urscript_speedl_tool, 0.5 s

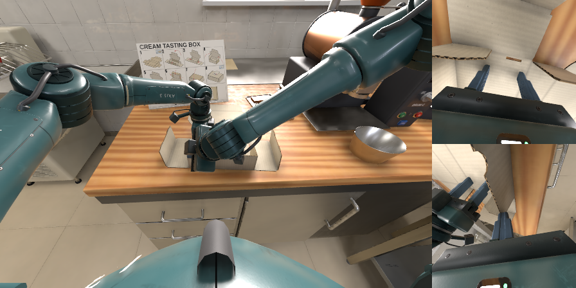R -74 355 329, -45 74 50, -3 54 -84, 0. L -52 421 441, -1 100 0, 5 0 100, 60. Base. Head 0 44. Camera 437, 0 69 73, 100 0 0

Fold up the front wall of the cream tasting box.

speedl(in_tool([0.000, 0.000, 0.000, 0.00, 0.00, 0.00]), a=5) # right
rq_move(255) # right
speedl(in_tool([0.007, 0.078, -0.161, -0.01, 0.00, 0.00]), a=5) # left
rq_move(46) # left
set_base([0.000, 0.000, 0.000])
set_head([0.00, 0.00])
